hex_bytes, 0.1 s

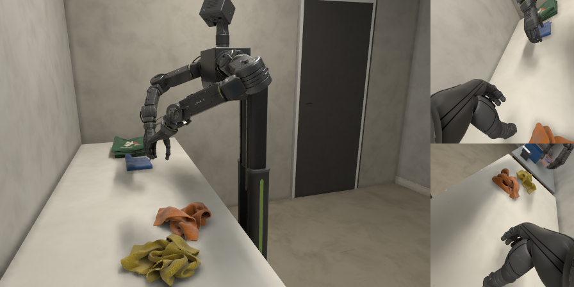R -319 400 1468, -4 95 31, 13 31 -94, 70, tips 13 -2 105, 17 81 105, 3 80 105, -11 82 102, -24 81 89. L -215 320 1101, 0 100 0, 91 0 -40, 43, tips 13 -11 105, 18 -67 106, 3 -68 105, -10 -68 102, -23 -70 92. Base. Camera 1372, 0 24 97, 100 2 0

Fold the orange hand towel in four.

8008008008008008002178008008008008008008008008008008008008008008008008008008008008007628008008008008008008008008008008008008008008007DF9637FD
